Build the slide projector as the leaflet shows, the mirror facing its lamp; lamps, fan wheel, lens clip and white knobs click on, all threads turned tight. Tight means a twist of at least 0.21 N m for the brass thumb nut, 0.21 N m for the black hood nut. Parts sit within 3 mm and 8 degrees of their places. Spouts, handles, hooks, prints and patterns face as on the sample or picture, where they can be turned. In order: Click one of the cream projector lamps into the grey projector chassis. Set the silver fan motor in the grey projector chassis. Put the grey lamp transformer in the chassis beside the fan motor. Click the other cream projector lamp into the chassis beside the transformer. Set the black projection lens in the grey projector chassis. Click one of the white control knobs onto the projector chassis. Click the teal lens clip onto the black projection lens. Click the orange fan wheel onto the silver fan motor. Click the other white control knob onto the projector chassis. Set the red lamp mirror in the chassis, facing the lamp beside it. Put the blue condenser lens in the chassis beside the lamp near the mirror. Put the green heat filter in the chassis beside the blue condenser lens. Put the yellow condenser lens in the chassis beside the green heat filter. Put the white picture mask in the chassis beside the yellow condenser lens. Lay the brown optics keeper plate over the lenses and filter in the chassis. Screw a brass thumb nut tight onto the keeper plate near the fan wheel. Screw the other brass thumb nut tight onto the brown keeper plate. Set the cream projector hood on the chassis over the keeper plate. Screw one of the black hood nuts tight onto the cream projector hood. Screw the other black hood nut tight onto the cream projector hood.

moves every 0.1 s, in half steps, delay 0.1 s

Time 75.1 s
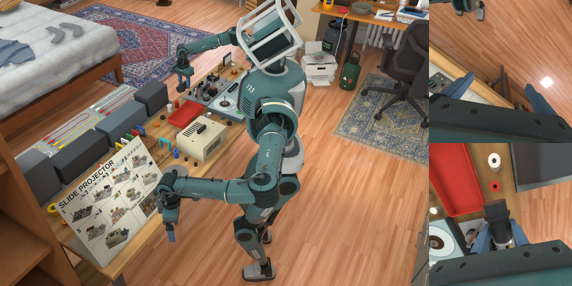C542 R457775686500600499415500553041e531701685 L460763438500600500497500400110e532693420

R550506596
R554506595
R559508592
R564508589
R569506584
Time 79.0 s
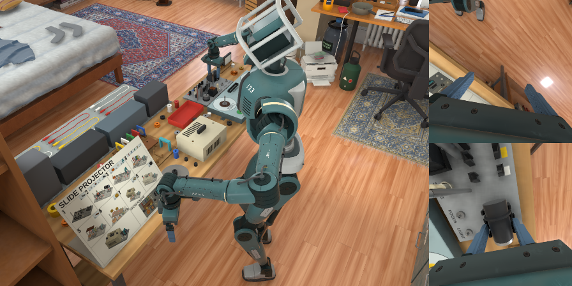C542 R495790734499600499415500553052e545702688 L460763438500600500497500400110e531693420

R499452496
R498430481
R497424460500500500488
R495440431
R493462408e554492496 Le500500498
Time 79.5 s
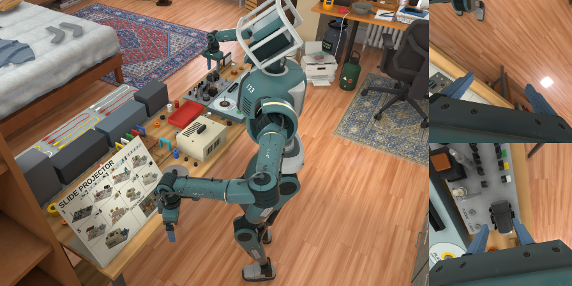C542 R495775728499600499415500553046e556697688 L460763438500600500497500400110e531693420

R491480395
R490488393
R492494393
R490496391
R490498391
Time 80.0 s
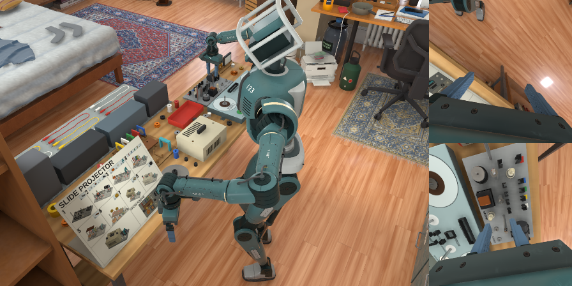C542 R493770700499600500415500553040e565695687 L460763438500600500497500400110e531693420

R490498393e500504502
R490498393e491510504
R488498392
R490502393
R492506393
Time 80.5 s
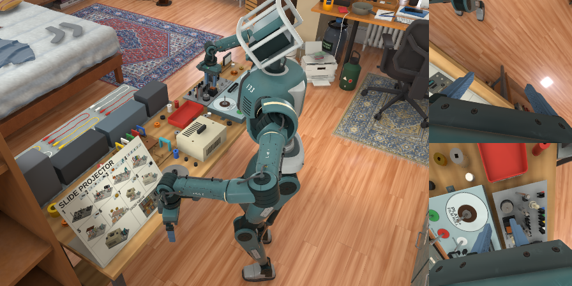C542 R491769671500600500415500553040e562696687 L460763438500600500497500400110e531693420

R491518395
R491530399498500500500
R493554416
R494572439
R498574467
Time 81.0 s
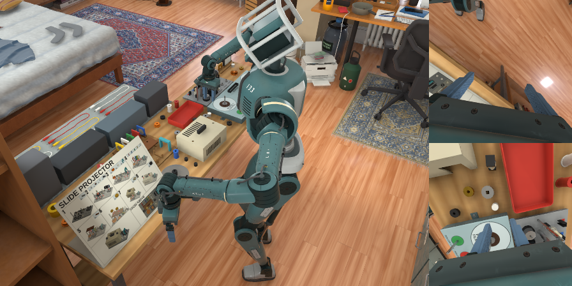C542 R490778646500600499415500553040e546700688 L460763438500600500497500400110e531693420

R500560490
R500534500
hold
R500500500
hold
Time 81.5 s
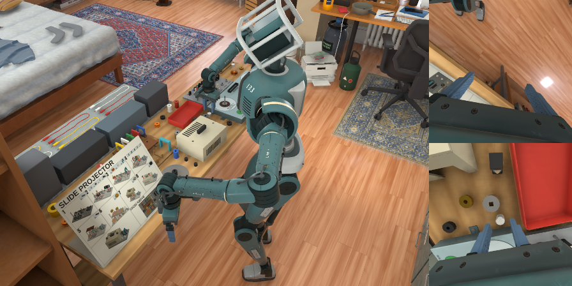C542 R489789643500600499415501553040e542702687 L460763438500600500497500400110e531693420

hold
R500500500
R500508500
R500524500
R500538500500498500500
R500540500
R500530500
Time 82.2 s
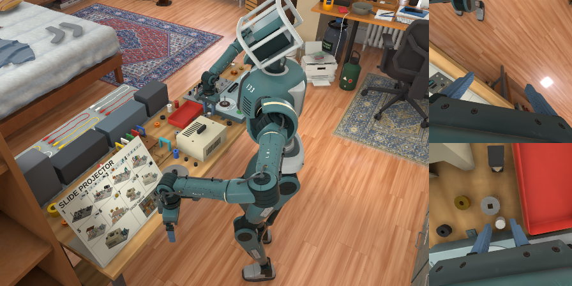C542 R489796643500600499415501552040e539704687 L460763438500600500497500400110e531693420

R500514500
R500504500
hold
R500500500500500500460
hold
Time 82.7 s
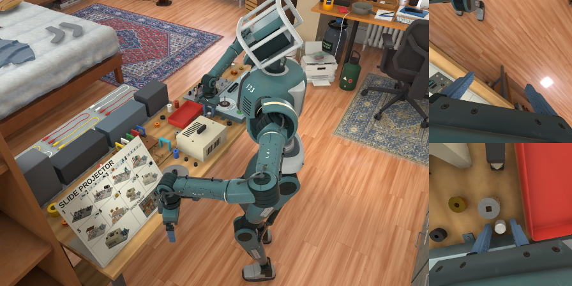C542 R489797643500600499415501552035e539705687 L460763438500600500497500400110e531693420

hold
hold
hold
hold
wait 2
R500474500
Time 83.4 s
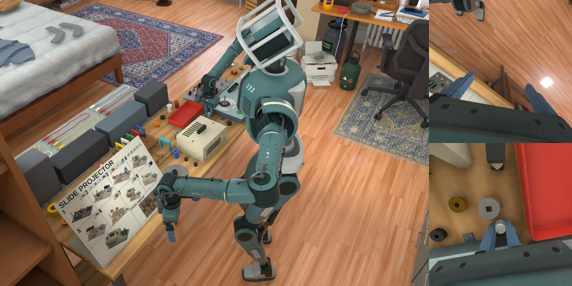C542 R489797643500600499415501552021e539705687 L460763438500600500497500400110e531693420

R500446500
R500418502
R499406506
R499410531
R501426560
